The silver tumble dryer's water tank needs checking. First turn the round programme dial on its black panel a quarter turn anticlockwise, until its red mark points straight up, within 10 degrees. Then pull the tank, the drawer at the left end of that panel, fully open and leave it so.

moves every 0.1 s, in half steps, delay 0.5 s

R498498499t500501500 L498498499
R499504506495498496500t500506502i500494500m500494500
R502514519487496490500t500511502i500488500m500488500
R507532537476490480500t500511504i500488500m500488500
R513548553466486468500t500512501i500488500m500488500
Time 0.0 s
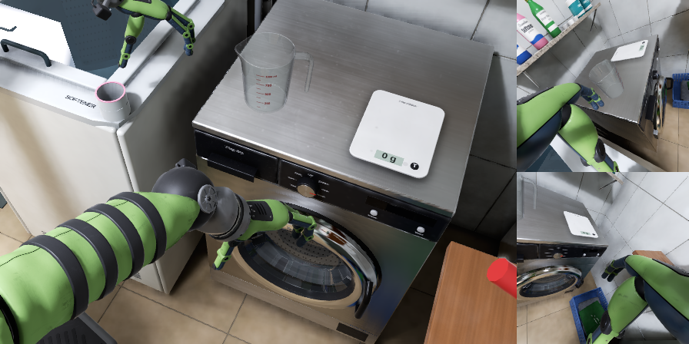C553 R506682349500600500593500538118t515472641i523610644m506610644e428595265 L452675457500600500407500462118t515527641i523390644m506390644e342589418

R514566569457480455500t500510500i500488500m500488500
R515580580455476441500t500506498i500488500m500488500
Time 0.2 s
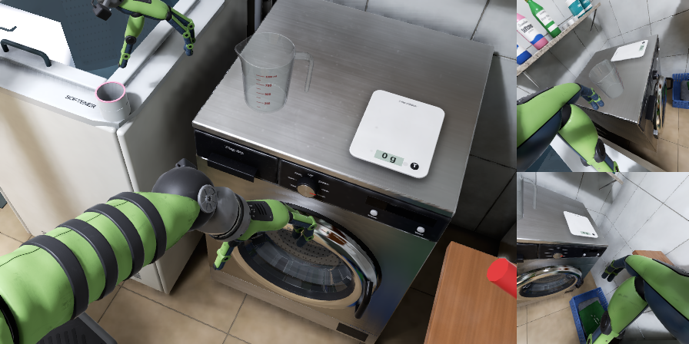C553 R506682349501600500593500538118t515474641i523609644m506609644e429595265 L452675457500600500407500462118t515527641i523390644m506390644e342589418

R517588586458472431500t500505499i500495500m500495500
R517594586463466425500t500505501i500495500m500495500
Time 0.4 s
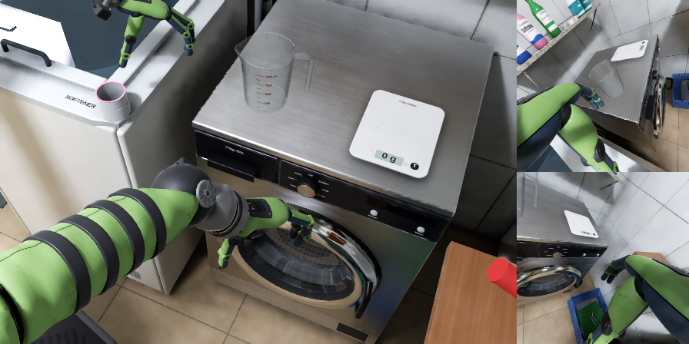C553 R507684351504600495592498540102t515482644i523599644m506600644e430596268 L452675457500600500407500462118t515527641i523390644m506390644e342589418

R517594586473460423500t500507499
R517596581483454423500t500499501m500499500
